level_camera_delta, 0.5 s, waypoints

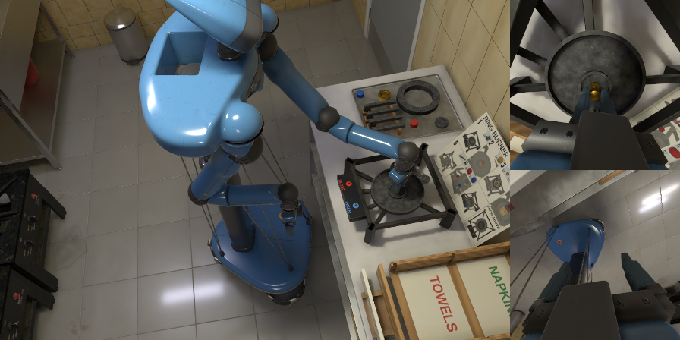R -55 1643 819, 0 100 0, -13 0 -99, 94. L 367 1601 929, 0 100 0, 78 0 62, 21. Base. Camera 1716, -10 83 54, 99 12 0

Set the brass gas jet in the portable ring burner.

R500500500 L500510500500500500480 B500500500
